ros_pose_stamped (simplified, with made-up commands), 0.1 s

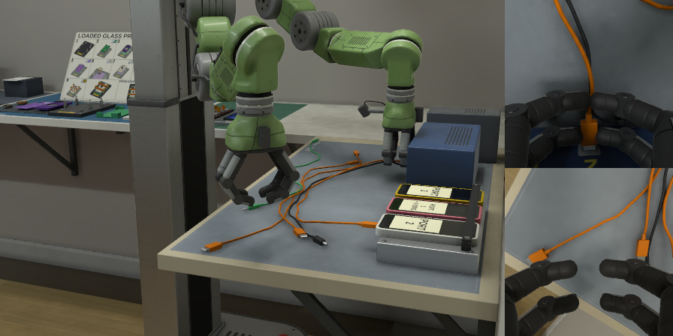R 344 -563 922, 0 1 -100, 77 64 0, 19, tips 18 -17 131, 18 17 131, -18 18 130, -18 -18 131. L 495 -90 879, 0 9 -100, -1 100 9, 0, tips 18 7 130, 18 -6 130, -18 -12 128, -18 14 129. Base. Camera 714 -1482 1251, -37 89 -26, 93 38 -2
right_pose: {position: {x: 0.3436, y: -0.5631, z: 0.9225}, orientation: {x: -0.424, y: -0.905, z: -0.003, w: 0.001}}
right_gripper: {position: 0.0186}
right_thumb: {thumb_x: 0.0184, thumb_y: -0.0173, thumb_z: 0.1306}
right_index: {index_x: 0.0184, index_y: 0.0173, index_z: 0.1307}
right_middle: {middle_x: -0.0184, middle_y: 0.0180, middle_z: 0.1304}
right_ring: {ring_x: -0.0184, ring_y: -0.0178, ring_z: 0.1306}
left_pose: {position: {x: 0.4951, y: -0.0901, z: 0.8787}, orientation: {x: 0.003, y: -0.999, z: -0.044, w: 0.002}}
left_gripper: {position: 0.0000}
left_thumb: {thumb_x: 0.0184, thumb_y: 0.0075, thumb_z: 0.1303}
left_index: {index_x: 0.0184, index_y: -0.0059, index_z: 0.1304}
left_middle: {middle_x: -0.0184, middle_y: -0.0119, middle_z: 0.1284}
left_ring: {ring_x: -0.0184, ring_y: 0.0137, ring_z: 0.1292}
base: {forward: 0.0000, left: 0.0000, turn_left: 0.000}

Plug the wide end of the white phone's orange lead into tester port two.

right_gripper: {position: 0.0190}
right_thumb: {thumb_x: 0.0184, thumb_y: -0.0181, thumb_z: 0.1306}
right_index: {index_x: 0.0184, index_y: 0.0172, index_z: 0.1308}
right_middle: {middle_x: -0.0184, middle_y: 0.0177, middle_z: 0.1303}
right_ring: {ring_x: -0.0184, ring_y: -0.0180, ring_z: 0.1302}
left_pose: {position: {x: 0.5084, y: -0.0896, z: 0.8814}, orientation: {x: 0.003, y: -0.999, z: -0.044, w: 0.001}}
left_thumb: {thumb_x: 0.0184, thumb_y: -0.0070, thumb_z: 0.1196}
left_index: {index_x: 0.0184, index_y: 0.0161, index_z: 0.1134}
left_middle: {middle_x: -0.0184, middle_y: 0.0080, middle_z: 0.1154}
left_ring: {ring_x: -0.0184, ring_y: -0.0071, ring_z: 0.1161}
